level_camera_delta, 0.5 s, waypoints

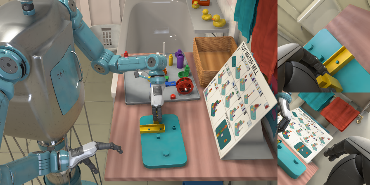R -140 830 756, 64 74 19, 71 -67 21, 96, tips 15 -12 123, 21 106 124, 4 106 125. L 38 877 1031, 0 100 0, -6 0 100, 18, tips 15 -29 124, 20 -62 125, 4 -63 124. Base. Camera 930, -2 59 81, 100 4 0

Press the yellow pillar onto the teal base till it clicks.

R502500500500500500500t500500500i500500500m500500500 L500499502500500500485t503473490i500517494m500507498 B500500500
